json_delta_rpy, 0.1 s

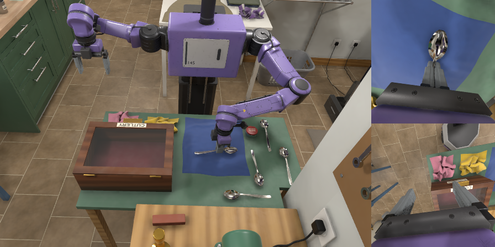R 300 -448 310, 0 0 -100, 0 100 0, 94. L 467 67 32, 0 0 -100, 100 9 0, 6. Base. Camera 1150 -117 931, -68 3 -73, 0 100 4

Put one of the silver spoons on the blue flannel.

{"left": {"position": {"x": 0.1, "y": 0.0, "z": -1.7}, "rotation": {"roll": 0.0, "pitch": 0.0, "yaw": 0.3}, "grip": 0.00}}
